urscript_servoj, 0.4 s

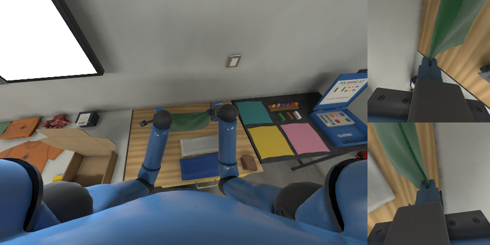R joints -6 9 128 1 -95 -91, 565 -161 1100, 66 9 -74, 74 10 67, 3. L joints -24 8 129 -30 -103 -69, 523 138 1103, 62 25 -74, -74 -12 -66, 4. Torso joints 748. Base. Head 0 56. Camera 101 0 1662, 56 0 -83, 0 -100 0
servoj([-0.1044, 0.1585, 2.2260, 0.0191, -1.6506, -1.5894]) # right
rq_move(246) # right
servoj([-0.4152, 0.1470, 2.2517, -0.5184, -1.7992, -1.2121]) # left
rq_move(245) # left
set_torso([0.748])
set_base([0.000, 0.000, 0.0000])
set_head([0.0007, 0.9774])

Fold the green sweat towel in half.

servoj([-0.1045, 0.1589, 2.2261, 0.0187, -1.6523, -1.5897]) # right
rq_move(254) # right
servoj([-0.4156, 0.1462, 2.2524, -0.5192, -1.7981, -1.2136]) # left
rq_move(252) # left
set_base([0.000, 0.000, 0.0001])
